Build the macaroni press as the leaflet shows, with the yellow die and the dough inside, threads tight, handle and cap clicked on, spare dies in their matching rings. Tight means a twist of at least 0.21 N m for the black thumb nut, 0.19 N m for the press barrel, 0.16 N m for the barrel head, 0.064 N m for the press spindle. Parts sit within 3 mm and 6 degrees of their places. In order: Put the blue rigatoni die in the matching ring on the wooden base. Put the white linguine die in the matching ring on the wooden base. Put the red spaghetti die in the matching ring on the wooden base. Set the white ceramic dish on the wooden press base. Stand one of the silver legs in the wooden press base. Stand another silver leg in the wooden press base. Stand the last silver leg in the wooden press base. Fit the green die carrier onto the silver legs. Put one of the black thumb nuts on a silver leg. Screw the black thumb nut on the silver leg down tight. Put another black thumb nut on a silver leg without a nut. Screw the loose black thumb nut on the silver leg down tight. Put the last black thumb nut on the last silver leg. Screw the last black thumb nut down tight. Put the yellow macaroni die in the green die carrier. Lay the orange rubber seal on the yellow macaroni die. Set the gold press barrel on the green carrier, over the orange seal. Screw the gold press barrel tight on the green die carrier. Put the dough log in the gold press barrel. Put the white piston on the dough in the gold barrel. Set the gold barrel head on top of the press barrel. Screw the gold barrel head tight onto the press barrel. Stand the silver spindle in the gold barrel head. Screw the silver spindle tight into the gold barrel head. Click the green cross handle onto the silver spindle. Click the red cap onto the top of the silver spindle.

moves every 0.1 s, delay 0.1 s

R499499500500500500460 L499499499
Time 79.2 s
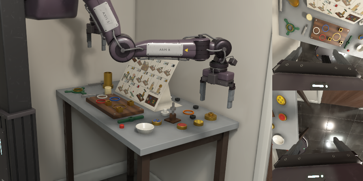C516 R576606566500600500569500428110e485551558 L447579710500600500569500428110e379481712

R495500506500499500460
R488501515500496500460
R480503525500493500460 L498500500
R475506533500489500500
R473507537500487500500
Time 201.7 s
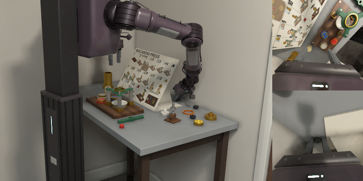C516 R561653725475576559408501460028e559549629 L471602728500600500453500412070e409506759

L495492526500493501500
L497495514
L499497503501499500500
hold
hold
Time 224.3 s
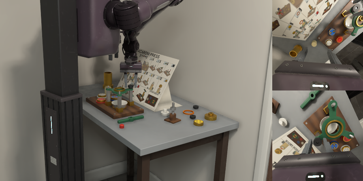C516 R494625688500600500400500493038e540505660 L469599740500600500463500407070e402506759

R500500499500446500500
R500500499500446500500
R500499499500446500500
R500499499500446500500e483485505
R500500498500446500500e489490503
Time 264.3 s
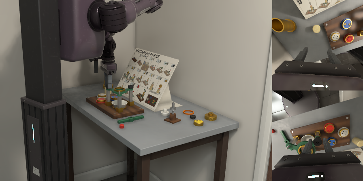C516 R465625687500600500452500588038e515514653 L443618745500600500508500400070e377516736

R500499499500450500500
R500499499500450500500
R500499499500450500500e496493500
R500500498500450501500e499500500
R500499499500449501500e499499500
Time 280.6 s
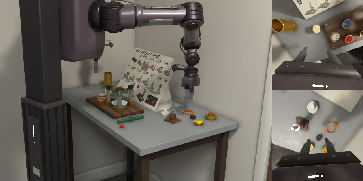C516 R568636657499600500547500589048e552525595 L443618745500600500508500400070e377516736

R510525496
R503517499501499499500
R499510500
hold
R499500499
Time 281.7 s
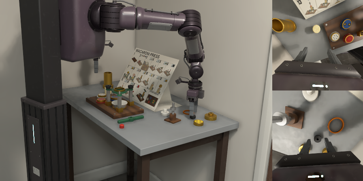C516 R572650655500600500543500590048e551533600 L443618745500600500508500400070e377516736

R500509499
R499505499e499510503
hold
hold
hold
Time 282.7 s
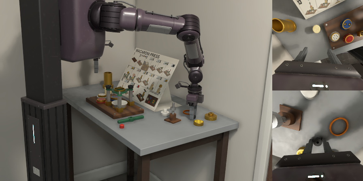C516 R572655655500600500543500590028e550537601 L443618745500600500508500400070e377516736

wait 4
R500499500
hold
hold
hold
R498487499501497500500
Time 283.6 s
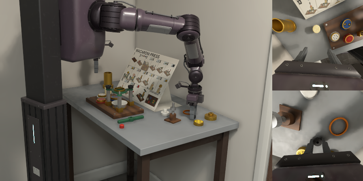C516 R572655655500600499543500590028e550537601 L443618745500600500508500400070e377516736

R497474499501493500500
R493464499500488500500
R487461499499483500500
R483461500500480500500
R479465501500478500500
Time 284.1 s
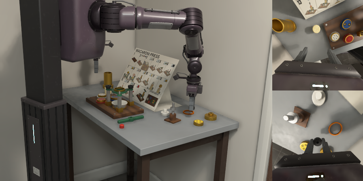C516 R569641655500600500526500596028e552529596 L443618745500600500508500400070e377516736

R476469501500476500500
R474473501499475500500e499482499
R472476501499475501500e499484500
R471478502500474501500e499487500
R470480502500474500500e498487503
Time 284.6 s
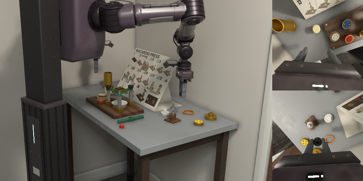C516 R556625656500600500481500598028e551519591 L443618745500600500508500400070e377516736

R470483501500474500500
R469484501500473500500
R469485502500473500500
R469487502500473500500
R469488502500473501500
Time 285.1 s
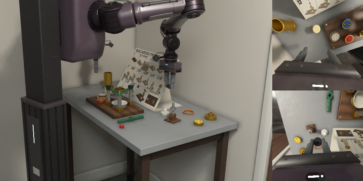C516 R539615657501600500436500576028e550513591 L443618745500600500508500400070e377517736

R468489502500473501500
R467490502500473500500
R467491502500474500500e496489518
R466492502500474500500
R466493502500474500500
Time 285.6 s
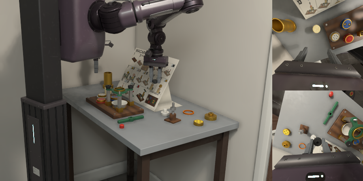C516 R522610659500600500406500534027e549508597 L443618745500600500508500400070e377516736

R465494502500474500500
R464495502500474500500
R463496502500475500500
R462498502500476501500
R460501502500477501500e487495532
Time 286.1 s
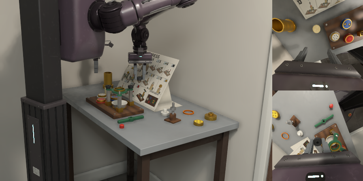C516 R503607660501600500401501486027e545505610 L443618745500600500508500400070e377516736

R460505502500479500500
R461508502501481500500
R469513501501485500500
R481516500500490500500
R492514499500495501500
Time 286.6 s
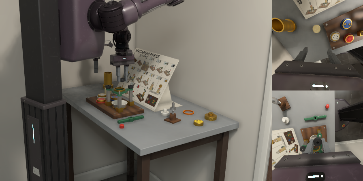C516 R482611662501600501413501450027e537505628 L443618745500600500508500400070e377516736

R498509499
R501504498
R501501499
hold
hold
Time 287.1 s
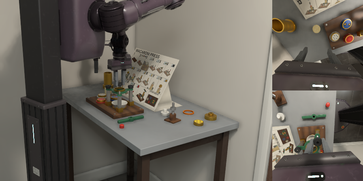C516 R480615662500600501416500446027e536508631 L443618745500600500508500400070e377516736

hold
hold
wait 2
R500507499
R500515500
R499516500
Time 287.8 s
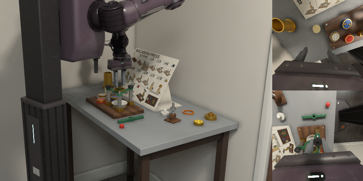C516 R480617662500600501416500446027e536509632 L443618745500600500508500400070e377516736

R500513500
R500509499
R500507498
R500507498
R500506499
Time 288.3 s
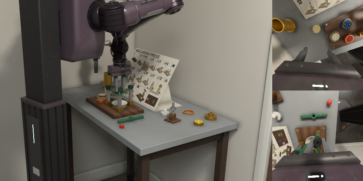C516 R480624662500600500416500446027e536514634 L443618745500600500508500400070e377516736

R500503499501500500500
hold
R500500499
hold
R500500499500503500500
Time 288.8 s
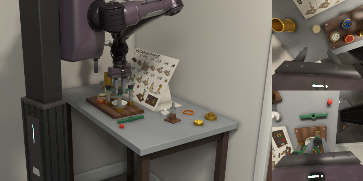C516 R480625662500600501416500446027e536515635 L443618745500600500508500400070e377516736

R500500499500520500500
R500500499500539500500e503508498
R500500499500548500500
R500500499500549500500
R500500498500549500500
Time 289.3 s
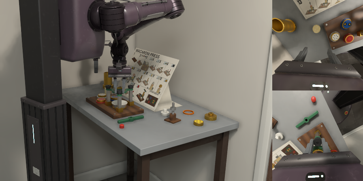C516 R480625662500600501400500501027e537518634 L443618745500600500508500400070e377516736

R500500498500549500500e504511496
R500500499500549500500
R500500499500549501500
R500500499500549501500e503510496
R499500499500549500500
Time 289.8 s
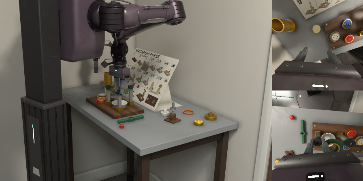C516 R480625662500600501441500581027e539525631 L443618745500600500508500400070e377516736

R499500499500548500500
R499500499501548501500e503506496
R500500499501549501500e500497499
R500500499501549501500
R500500499501549501500e502505496
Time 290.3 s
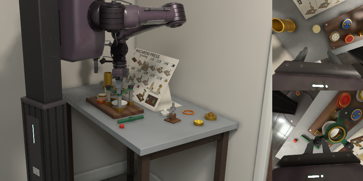C516 R480625662501600500529500596027e539527631 L443618745500600500508500400070e377516736

R499500499501549501500e500496501
R500500499501549500500
R500500499500549500500e502505498
R500500499501549501500e501503497
R500500499501545500511e500496501
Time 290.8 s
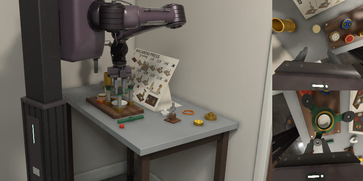C516 R480625662500600500594500534027e540528631 L443618745500600500508500400070e377516736

R500500499501528500500
R500500499500510500500
hold
R500499498501496500500
R500499498501478500500e499493502
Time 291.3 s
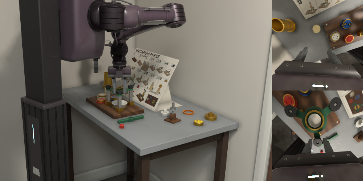C516 R480626662500600500600500500038e539528631 L443618745500600500508500400070e377516736

R500499499500460500500
R499499499500451500500
R500499499500450500500e496488504
R500499499500449500500
R500499499500449500500
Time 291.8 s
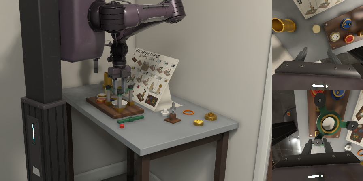C516 R480625662500600500570499571038e538523632 L443619745500600500508500400070e377517736

R500499499500450500500e496488504
R500500498500450500500
R501500499500449500500
R500500498500449500500e495487504
R500499499501450500500
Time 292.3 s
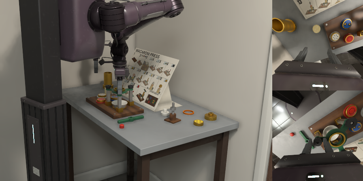C516 R480625662500600500482500598038e536517634 L443618745500600500508500400070e377516736

R500499499501450500500
R500499498500449499500e491486506
R500499498500449499500
R500499499500450500500
R500500499500450500500e492487504
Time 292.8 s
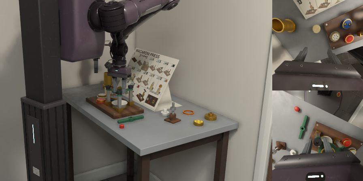C516 R480625662501600500409500541038e532509637 L443618745500600500508500400070e377516736

R500500499500449500500
R500499498500449500500
R500499499500450500500
R500499499500450500500e496495502
R500499499500450500500
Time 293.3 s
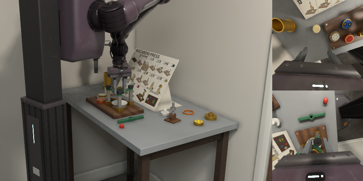C516 R480625662500600500414501449038e527502640 L443618745500600500508500400070e377516736

R500500499500450500500e500500500
R500500499500449500500e502502499
R500499499500449500500e499499500
R501499498500449500500e500500500
R500499498500450500500
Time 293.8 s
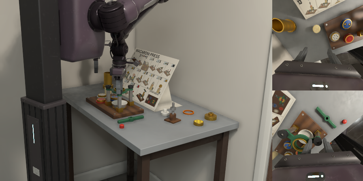C516 R480625662500600500492500400038e526501640 L443618745500600500508500400070e377516736

R500500499500450500500
R500500499500453500500
R500499499500471500500
R500499499500490500500
hold
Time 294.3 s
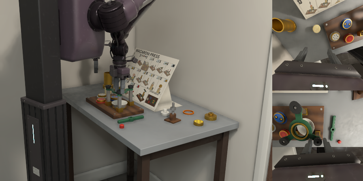C516 R480625662500600500561500421038e523498641 L443618745500600500508500400070e377516736

R500500498500500500462
hold
hold
hold
hold
hold
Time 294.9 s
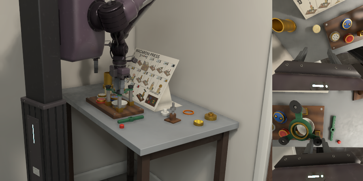C516 R480625662500600500561500421028e523498641 L443618745500600500508500400070e377516736

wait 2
R500499499501521500500
R500499499501543500500
R500499499501550500500
R500499499500550500500
R500499499500551500500
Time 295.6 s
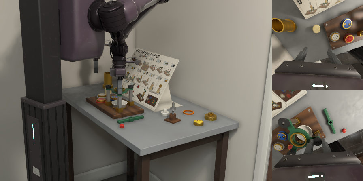C516 R480625662500600500506500400028e526502640 L443618745500600500508500400070e377516736

R500499499501551500500
R500499499501550500500e510512494
R500499499501550500500
R500499499501551500500
R500499499500551500500e508512495
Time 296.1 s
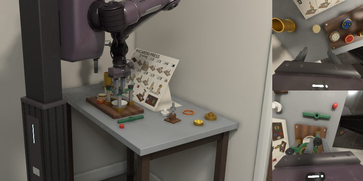C516 R480625662500600500422500438028e532509637 L443618745500600500508500400070e377516736

R500500499500550500500
R500500499501550500500
R500499499501551500500e505511496
R500500499500551500500
R500500499500550500500
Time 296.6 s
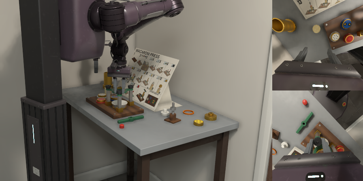C516 R480625662500600500404500529028e536516634 L443618745500600500508500400070e377516736

R500500498500551500500
R500500498500551500500e504511496
R500500499500550500500
R500500499500550500500
R500500499500551500500
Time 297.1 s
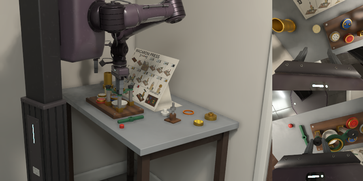C516 R480625662500600500468500595028e538523632 L443618745500600500508500400070e377517736

R500500499500551500500e503509497 Le503501501
R500500499501550500500
R500500499501551500500e502507497
R500500499500551500500e500498501 Le504497500
R500500499500550500500
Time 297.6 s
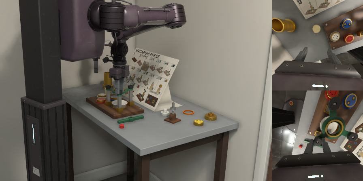C516 R480625662500600500560500580028e540528630 L443619745500600500508500400070e377517736

R500500499501550500500e501505498
R500500499501551500500e500497501
R500500499501547500510e500496501
R500500499500529500500
R500500499500510500500
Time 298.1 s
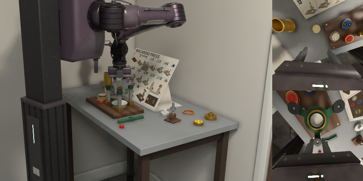C516 R480625662500600500600500504028e539527631 L443618745500600500508500400070e377516736

hold
hold
hold
R499499498500497500500
R500499498500479500500
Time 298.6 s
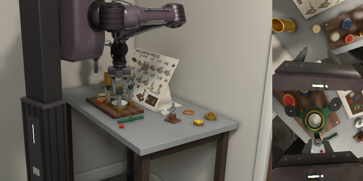C516 R480626662500600500600500501038e539528631 L443618745500600500508500400070e377516736

R500499499500459500500e499489502
R500499499500451500500
R500500499500450500500
R500500499500450500500e496488504
R500499498500449500500
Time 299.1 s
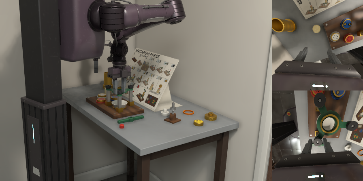C516 R480626662500600500570500571038e538524632 L443618745500600500508500400070e377516736

R500499499500449500500
R500499499500450500500e496488504
R500499499500450500500
R500500499500450500500
R500500499500450500500e495487504
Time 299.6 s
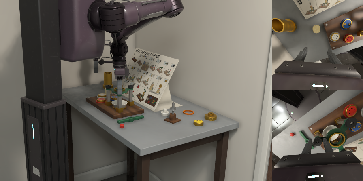C516 R480625662500600500482500598038e536517635 L443618745500600500508500400070e377516736

R500499498501450500500
R500499498501449500500
R500500498500449500500e493487504
R500500499500449500500
R500499499500450500500
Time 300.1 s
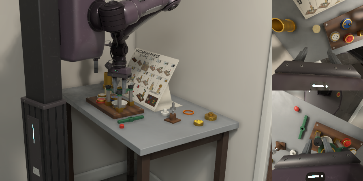C516 R480626662500600500409500541038e532510637 L443618745500600500508500400070e377516736

R500499499500450500500e490486505
R500499499500450500500
R500499499500449500500
R500500498500450500500e495494502
R500500498500450500500e498498501
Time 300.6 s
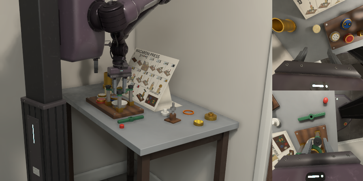C516 R480625662500600500414500449038e527503640 L443618745500600500508500400070e377516736

R500500498500449500500e498498501
R500499499500449500500e501501500
R500499499500450500500
R500500499500450500500e502500499
R500500499500449500500
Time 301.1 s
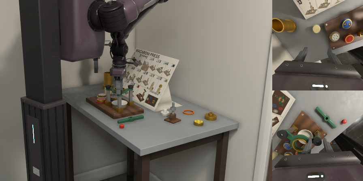C516 R480625662500600500492500400038e526501640 L443618745500600500508500400070e377516736

R500499499500449500500
R500499499500453500500
R500500499500471500500
hold
R500499498501499500500
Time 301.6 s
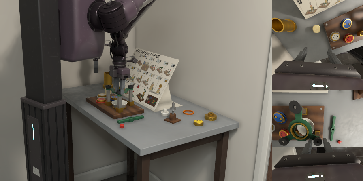C516 R480626662500600500561500421038e523498641 L443618745500600500508500400070e377516736

R500499498501500500462
hold
hold
hold
R500500499
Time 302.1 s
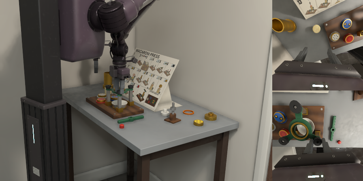C516 R480625662500600501561500421029e523498641 L443618745500600500508500400070e377516736

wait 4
R500500499500521500500
R500500499500543500500
R500500499500550500500
R500500499500550501500
R500500499501551501500
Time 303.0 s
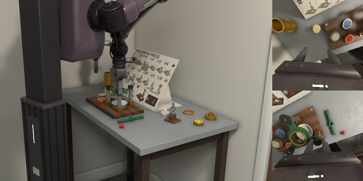C516 R480625662501600500516500401029e526502640 L443618745500600500508500400070e377516736

R500500499501551500500
R500500499500550500500
R500500499500551500500
R500500498501550500500e508512495
R500500498501550500500
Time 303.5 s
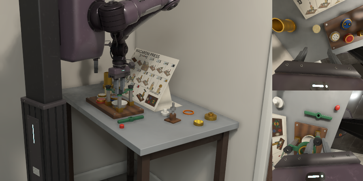C516 R480625662501600500428500431029e532510637 L443618745500600500508500400070e377516736

R500500498500551500500
R500500498500551500500
R500500498501550500500e505511496
R500500498501550500500
R500500498500550500500
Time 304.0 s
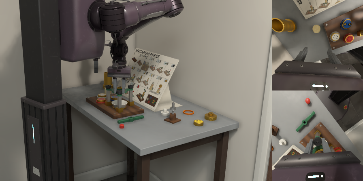C516 R480625662500600500402500519029e536517635 L443618745500600500508500400070e377516736

R500500498500551501500
R499500499500551501500e505511495
R499500499500551500500
R499500499501550500500
R499500499501550500500
